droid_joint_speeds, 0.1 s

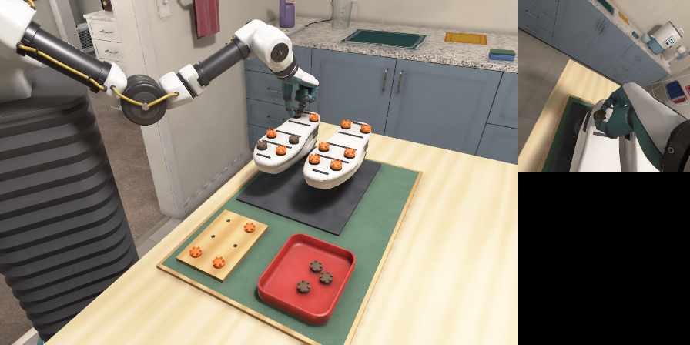R joints 42 6 73 17 -80 -19, 637 -245 1016, 0 -1 -100, 95 32 0, 8, tips 16 31 124, 15 65 125, 6 44 64, -10 40 58, -21 40 52. Torso joints 453. Base. Camera 151 -1042 1445, 35 75 -56, 90 -44 -4

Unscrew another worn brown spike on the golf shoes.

[0.63, 0.17, -1.06, 0.89, -0.39, -1.87, 1.00, 0.000, 0.000, 0.000, 0.000, 0.000, 0.000, 0.000, 0.000, 0.000, 0.000, 0.000, 0.000, 0.000, 0.000, 0.000, 0.000, 0.000, 0.000, 0.00]
